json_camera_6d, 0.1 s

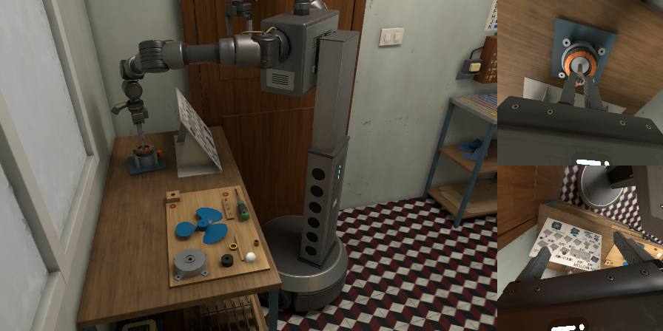R -40 -558 1520, 3 86 52, 70 35 -62, 110. L -470 -135 1569, 2 86 52, -36 -48 80, 15. Base. Camera 842, -2 -86 -52
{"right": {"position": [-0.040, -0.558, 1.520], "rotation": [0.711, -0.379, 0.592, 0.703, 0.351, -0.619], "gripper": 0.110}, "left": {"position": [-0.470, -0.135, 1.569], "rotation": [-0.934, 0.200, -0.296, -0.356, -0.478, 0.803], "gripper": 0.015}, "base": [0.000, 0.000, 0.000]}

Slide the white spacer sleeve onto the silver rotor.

{"right": {"position": [-0.039, -0.558, 1.520], "rotation": [0.711, -0.379, 0.592, 0.703, 0.351, -0.619], "gripper": 0.110}, "left": {"position": [-0.470, -0.130, 1.573], "rotation": [-0.934, 0.198, -0.296, -0.356, -0.478, 0.803], "gripper": 0.009}, "base": [0.000, 0.000, 0.000]}
